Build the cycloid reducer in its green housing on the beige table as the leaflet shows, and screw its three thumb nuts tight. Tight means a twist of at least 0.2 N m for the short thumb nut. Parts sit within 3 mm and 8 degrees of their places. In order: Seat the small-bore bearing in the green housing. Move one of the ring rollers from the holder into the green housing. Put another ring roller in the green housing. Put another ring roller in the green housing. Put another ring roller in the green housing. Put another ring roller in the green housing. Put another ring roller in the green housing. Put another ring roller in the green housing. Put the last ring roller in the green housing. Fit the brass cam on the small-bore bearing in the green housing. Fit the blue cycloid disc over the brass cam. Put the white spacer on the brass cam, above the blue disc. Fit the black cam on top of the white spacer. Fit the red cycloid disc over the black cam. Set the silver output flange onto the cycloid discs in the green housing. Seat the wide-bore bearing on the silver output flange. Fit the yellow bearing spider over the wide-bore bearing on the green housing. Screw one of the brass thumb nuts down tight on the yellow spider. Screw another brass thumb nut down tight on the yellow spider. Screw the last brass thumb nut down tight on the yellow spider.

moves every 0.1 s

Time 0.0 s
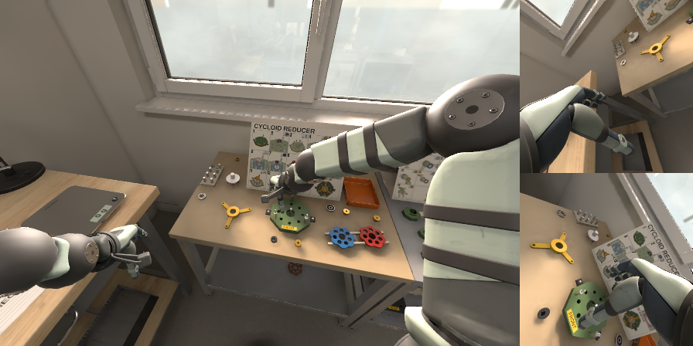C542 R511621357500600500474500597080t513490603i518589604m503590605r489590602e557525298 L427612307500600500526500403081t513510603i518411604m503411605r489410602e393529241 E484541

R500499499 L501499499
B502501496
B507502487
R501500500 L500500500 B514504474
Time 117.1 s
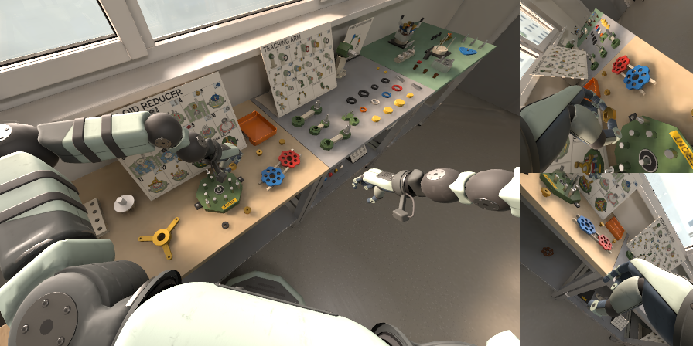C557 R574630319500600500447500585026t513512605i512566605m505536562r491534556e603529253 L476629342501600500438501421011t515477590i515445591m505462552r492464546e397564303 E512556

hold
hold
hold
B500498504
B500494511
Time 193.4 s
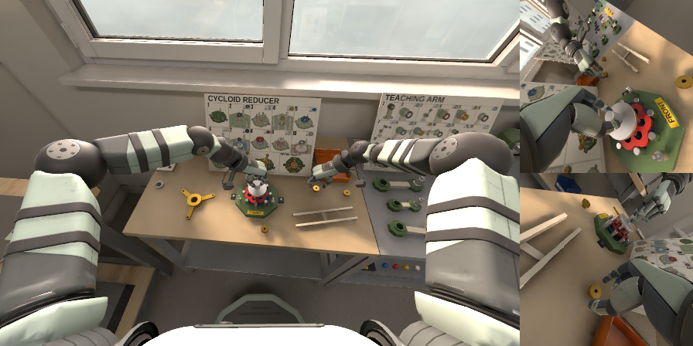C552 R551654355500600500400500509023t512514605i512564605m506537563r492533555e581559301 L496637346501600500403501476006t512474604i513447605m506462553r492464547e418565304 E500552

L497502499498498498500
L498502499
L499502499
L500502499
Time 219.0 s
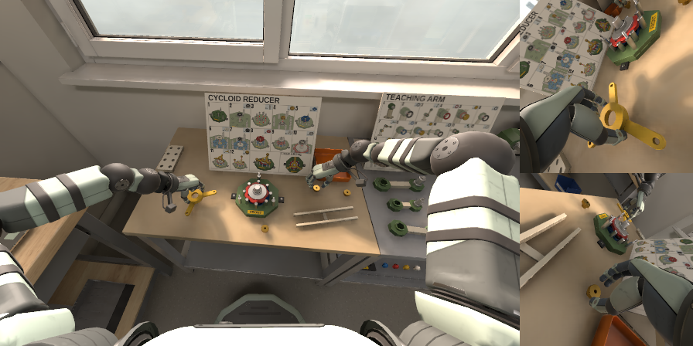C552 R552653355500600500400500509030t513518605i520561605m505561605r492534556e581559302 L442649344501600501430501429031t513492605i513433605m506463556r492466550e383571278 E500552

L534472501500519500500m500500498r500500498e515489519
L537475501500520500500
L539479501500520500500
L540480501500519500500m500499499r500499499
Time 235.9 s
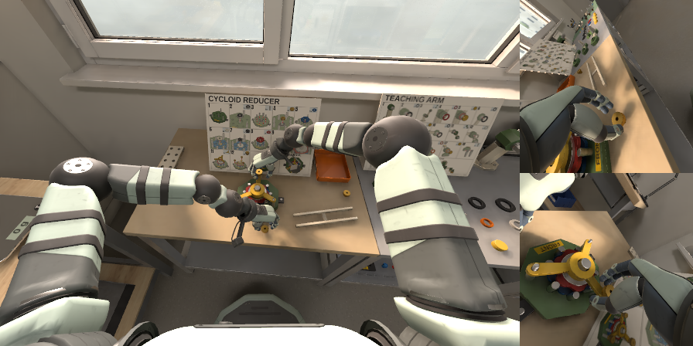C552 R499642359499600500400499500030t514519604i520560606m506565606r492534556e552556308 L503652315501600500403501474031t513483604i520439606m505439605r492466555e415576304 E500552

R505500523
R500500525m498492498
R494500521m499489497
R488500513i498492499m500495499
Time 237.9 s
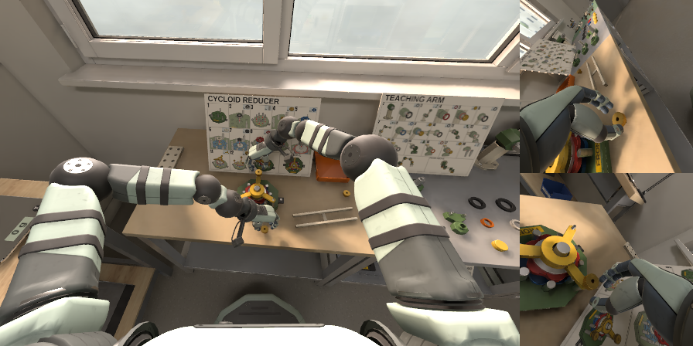C552 R494643367499600500400499501027t513519604i519559605m505558605r492534556e547567309 L503653315501600500403501474031t513483604i520439606m505439605r492466555e415576303 E500552

R487499481
R495499477
R503499474
R508499474t509506500
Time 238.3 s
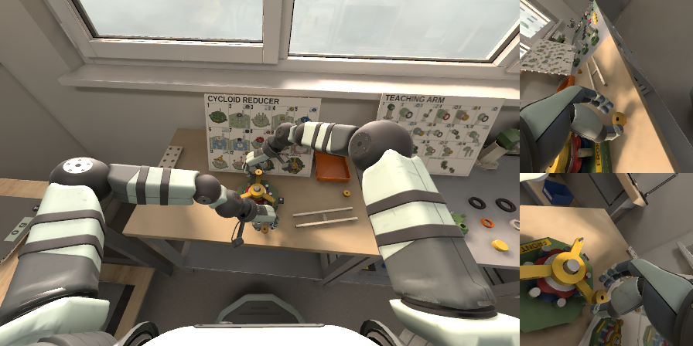C552 R493643359500600500400500501034t509513605i520560606m505560605r492534556e547558307 L503653315501600500403501474031t513483604i520439606m505439605r492466555e415575303 E500552

R513499483t510510500
R517499496t503504500
R517500508t500501500
R513500516t498499500
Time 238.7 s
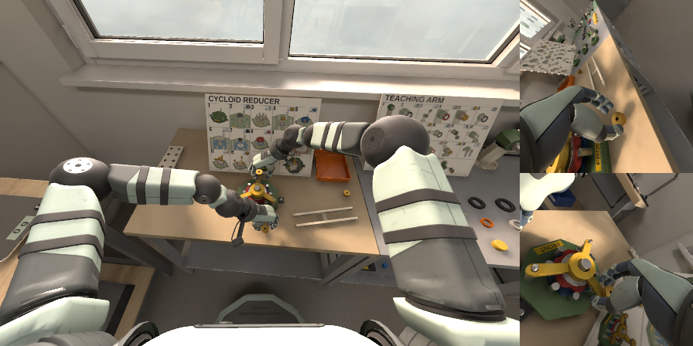C552 R499643359499600500400499500029t514520604i520560606m506563606r492534556e551556307 L503652315501600500403501474031t513483604i520439606m505439605r492466555e415576304 E500552

R507500522
R502500526m499493499
R495500522m498489498
R490500515i497493499
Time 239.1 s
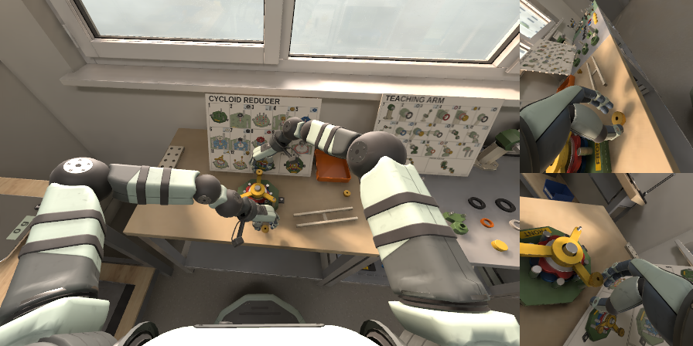C552 R498643368499600500400499500029t513519604i521562606m505559605r492534556e549565309 L503653315501600500403501474031t513483604i520439606m505439605r492466555e415576303 E500552

R491500506i498493499m500499500
Ri500498499m500502500
R499498498i501500500m500502501
Ri500501500
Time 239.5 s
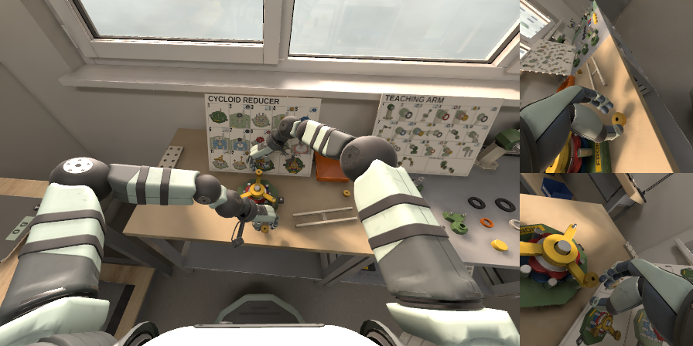C552 R496643369499600500400499501028t513519604i520559605m505560605r492534556e547568310 L503652315501600500403501474031t513483604i520439606m505439605r492466555e415576304 E500552

R499499498
R493499495i500501500
R487498490
R487498482
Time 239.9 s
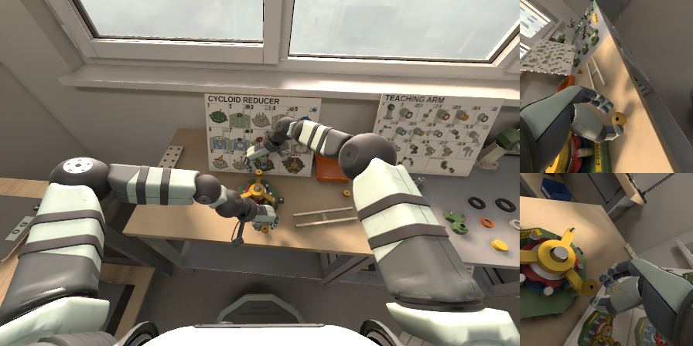C552 R493642366499600500400499501029t512518604i520560605m505560606r492534556e546566309 L503652315501600500403501474031t513483604i520439606m505439605r492466555e415576303 E500552

R494498476
R502499473
R509499474t510505500
R513499482t513509500e514489497
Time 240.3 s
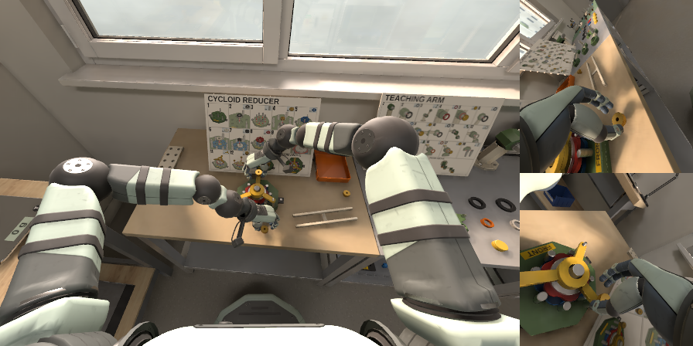C552 R494642358499600501400499500031t512517604i520560605m505560606r492534556e548556307 L503652315501600500403501474031t513483604i520439606m505439605r492466555e415575304 E500552

R518499496t505506500
R517500508t500501500
R514500517
R506500522t498499500
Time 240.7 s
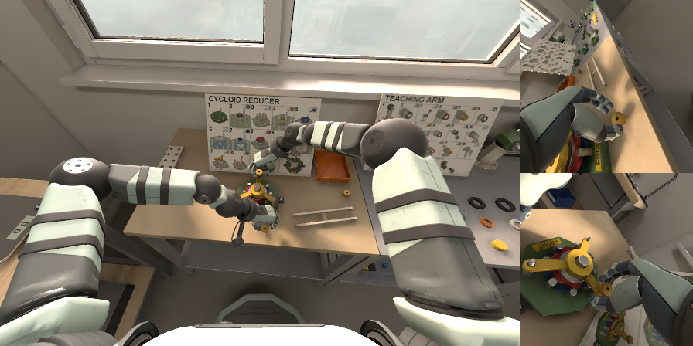C552 R500642362499600500400499500033t514519604i520561605m506569607r492534556e552558308 L503652315501600500403501474031t513483604i520439606m505439605r492466555e415576304 E500552

R501500525m499493498
R494500522i499497500m499490498
R488500514i498493499
R483500500i499495500m500499500
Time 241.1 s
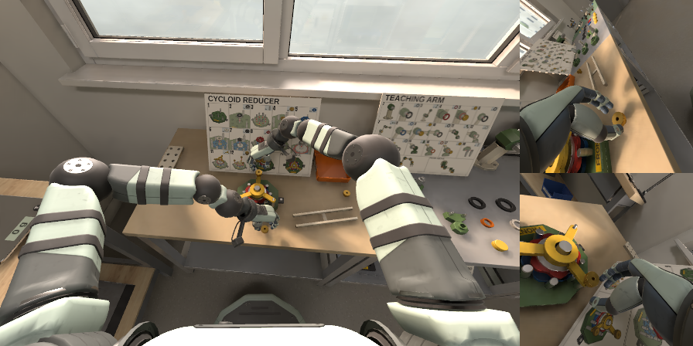C552 R496642369499600500400499501028t513519604i520560605m505558605r492534556e547567309 L503653315501600500403501474031t513483604i520439606m505439605r492466555e415576303 E500552

R483499489i500499500m500501500
R488498481
R495499476
R503500474
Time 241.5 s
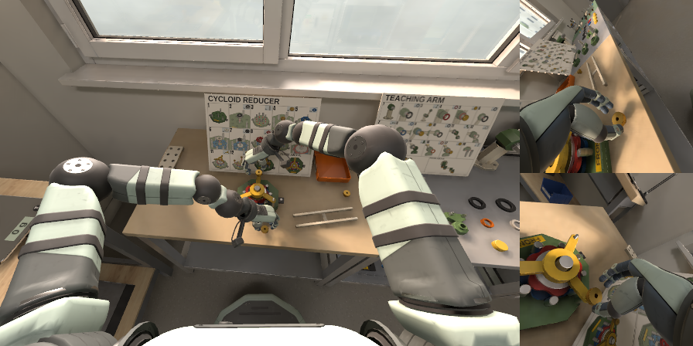C553 R493642362500600501400500501035t503512604i520560605m505560605r492534556e546561308 L503653315501600500403501474031t513483604i520439606m505439605r492466555e415575303 E500552

R509499475t510506500
R514499483t511510500
R518499497t504505500
R517500509t500501500
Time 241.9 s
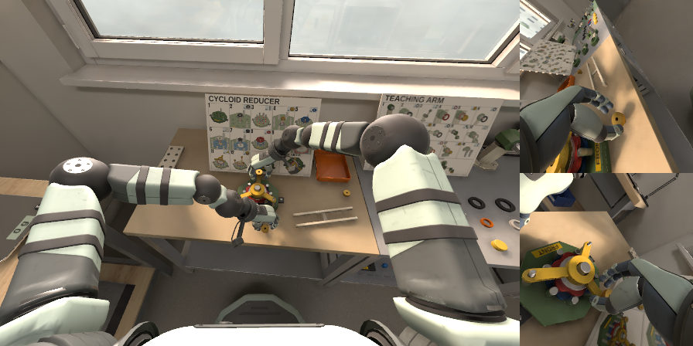C552 R499642358500600501400500501027t514520604i520560605m505560605r492534556e551555308 L503652315501600500403501474031t513483604i520439606m505439605r492466555e415576304 E500552

R513500518t498499500
R506500523
R500500525
R494500521m499490498
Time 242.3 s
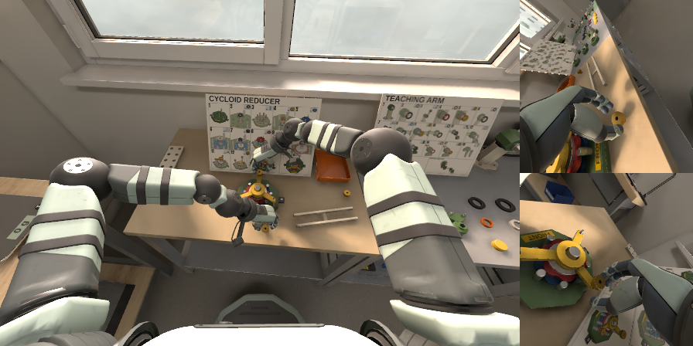C552 R499642367499600500400499500032t513519604i521565606m505561605r492534556e551563309 L503652315501600500403501474031t513483604i520439606m505439605r492466555e415576304 E500552

R488501513i497493499m500496499
R483500499i499495499m501500500
R483498488i500499500m500502501
R488498480
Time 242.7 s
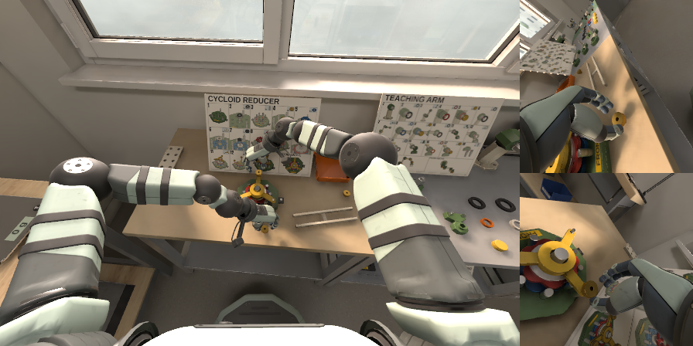C552 R493642366499600500400499501029t511518604i520559605m505560605r492534556e546566309 L503652315501600500403501474031t513483604i520439606m505439605r492466555e415575303 E500552

R496499476
R504500474t505502500
R510500475t511506501
R513499485t511510500
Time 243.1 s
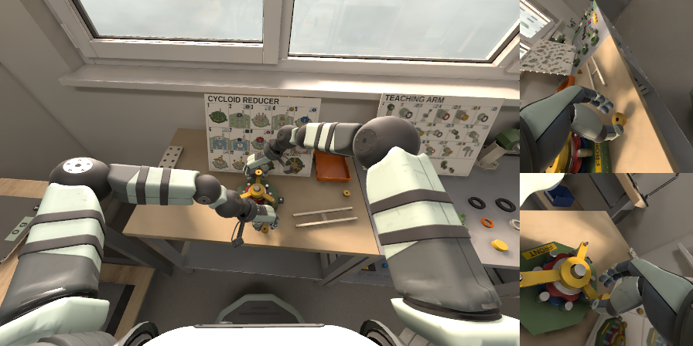C552 R495642357499600501400499500030t513517605i520560605m505560606r492534556e548556307 L503652315501600500403501474031t513483604i520439606m505439605r492466555e415576304 E500552

R518499499t503504500
R517500510t499501500
R512500518t498499500
R505499524t498499500m500497499
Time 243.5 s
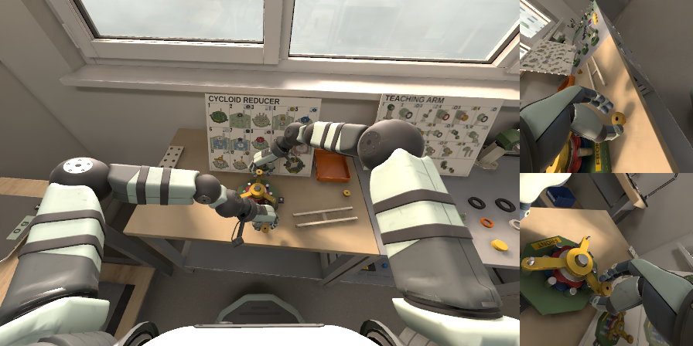C552 R500642362499600500400499500033t513519605i521561606m506568607r492534556e551558308 L503652315501600500403501474031t513483604i520439606m505439605r492466555e415576304 E500552

R499500525m499491498
R493500520m499491498
R487500511i498492499m500497499
R483499498i499496499m500501500
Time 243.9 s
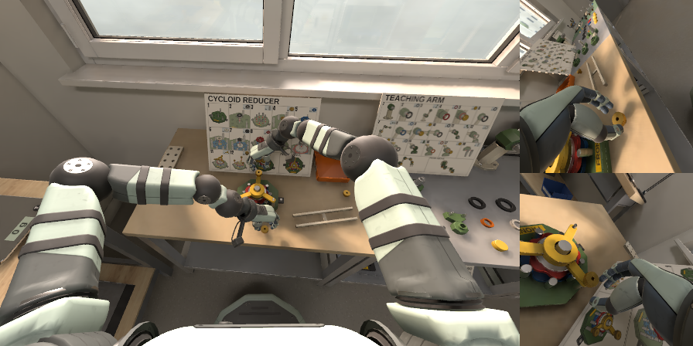C552 R495643368499600500400499501027t513519605i520559605m505559605r492534556e547568309 L503653315501600500403501474031t513483604i520439606m505439605r492466555e415576303 E500552

R484499487i499500500
R489498480i500501500
R496499476
R505500474t505502500
